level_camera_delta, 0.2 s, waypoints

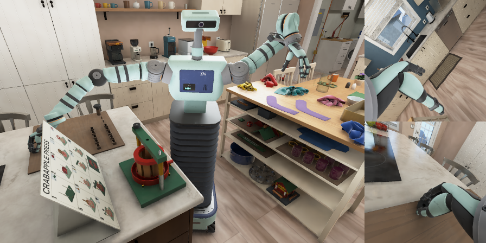R -739 616 796, -13 91 -40, -95 -1 30, 22, tips 13 27 106, 19 60 108, 2 63 108. L 462 221 815, 0 100 0, -38 0 93, 81, tips 13 10 103, 18 -89 104, 3 -90 105. Base. Camera 644, 0 49 87, 100 -1 0

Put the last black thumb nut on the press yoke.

R501482500500500500485t499520494i499492499m501489497 L499500500 B500500500
